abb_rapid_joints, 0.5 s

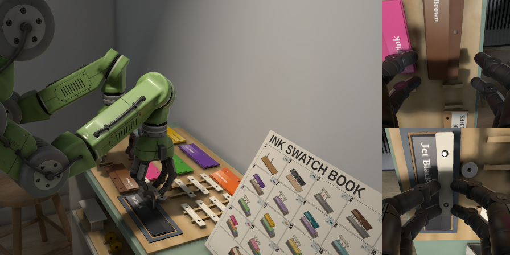R joints -16 -31 60 86 116 153 131, 387 -112 809, 0 0 -100, 100 1 0, 10, tips 18 -13 145, 18 13 145, -18 13 145, -18 -14 145. L joints -15 -29 49 99 110 164 118, 365 103 812, -1 -6 -100, -100 8 0, 68, tips 18 42 147, 18 -42 146, -18 -42 146, -18 42 147. Torso joints 654. Base. Camera -11 -978 1368, 46 80 -38, 88 -48 5
T_ROB_R: MoveAbsJ [-15.8,-31.3,60.1,85.7,115.8,152.7,131.2], vmax, fine, tool0;
T_ROB_R: g_MoveTo 10.3;
T_ROB_R: Set_thumb [18.4,-13.3,145.4];
T_ROB_R: Set_index [18.4,13.0,144.8];
T_ROB_R: Set_middle [-18.4,12.8,145.2];
T_ROB_R: Set_ring [-18.4,-13.5,145.2];
T_ROB_L: MoveAbsJ [-15.4,-28.8,48.9,98.7,109.6,164.2,118.2], vmax, fine, tool0;
T_ROB_L: g_MoveTo 68.2;
T_ROB_L: Set_thumb [18.4,42.0,146.8];
T_ROB_L: Set_index [18.4,-42.3,146.3];
T_ROB_L: Set_middle [-18.4,-41.8,146.5];
T_ROB_L: Set_ring [-18.4,42.3,146.6];
Set_torso [654.0];
Set_base [0.0,0.0,0.0];

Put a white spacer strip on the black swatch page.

T_ROB_R: MoveAbsJ [-15.7,-29.6,55.2,87.5,118.6,149.4,133.9], vmax, fine, tool0;
T_ROB_R: g_MoveTo 0.0;
T_ROB_R: Set_thumb [18.4,10.8,132.2];
T_ROB_R: Set_index [18.4,-21.0,123.8];
T_ROB_R: Set_middle [-18.4,-22.1,123.6];
T_ROB_R: Set_ring [-18.4,20.6,125.2];
T_ROB_L: g_MoveTo 69.2;
T_ROB_L: Set_thumb [18.4,42.2,146.8];
T_ROB_L: Set_index [18.4,-43.2,146.3];
T_ROB_L: Set_middle [-18.4,-42.1,146.5];
T_ROB_L: Set_ring [-18.4,42.6,146.7];
Set_base [0.1,-0.1,0.0];
